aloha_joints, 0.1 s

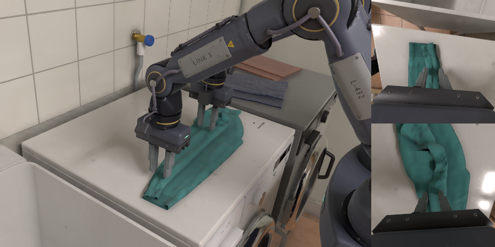R joints -43 61 -34 73 12 59 -74, 540 1 42, 0 0 -100, -100 0 0, 28. L joints -6 38 -16 88 -13 53 92, 519 266 43, 0 0 -100, 100 0 0, 28. Torso joints 499. Base. Camera 174 824 525, 41 -78 -48, -86 -51 10
[-0.108, 0.670, -0.277, 1.543, -0.225, 0.921, 1.599, 0.25, -0.742, 1.056, -0.587, 1.281, 0.209, 1.035, -1.299, 0.25, 0.499, 0.000, 0.000, 0.000]

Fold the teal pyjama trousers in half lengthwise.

[-0.109, 0.674, -0.277, 1.542, -0.224, 0.918, 1.602, 0.25, -0.740, 1.059, -0.586, 1.282, 0.209, 1.032, -1.300, 0.25, 0.499, 0.000, 0.000, 0.000]
